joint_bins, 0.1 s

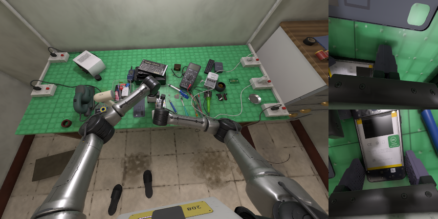R joints 42 19 -72 105 18 -94 76, 480 -26 20, 47 -4 -88, -8 -100 0, 75. L joints 58 7 -71 66 51 -93 139, 580 22 15, 1 11 -99, 100 -9 0, 0. Torso joints 262. Camera 218 -9 668, 40 -6 -92, -15 -99 0

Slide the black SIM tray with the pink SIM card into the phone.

128 128 128 128 128 128 128 243 128 128 128 128 128 128 128 10 128
